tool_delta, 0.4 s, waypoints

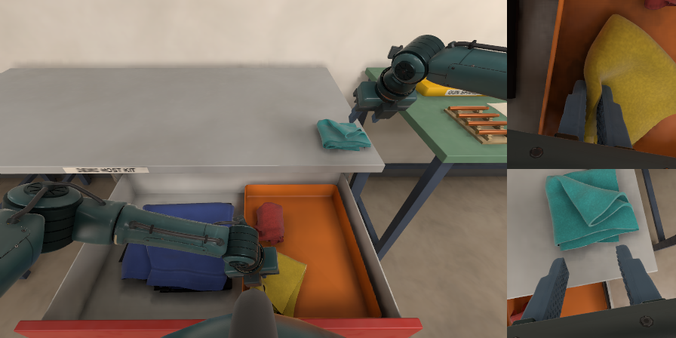R 281 325 540, 0 85 52, 100 -1 1, 48. L 14 601 265, 18 97 19, 98 -18 0, 12. Base. Head 0 43. Camera 639, 0 68 73, 100 0 0

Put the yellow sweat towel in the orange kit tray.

R500500500 L501502502504504489495 B500500500
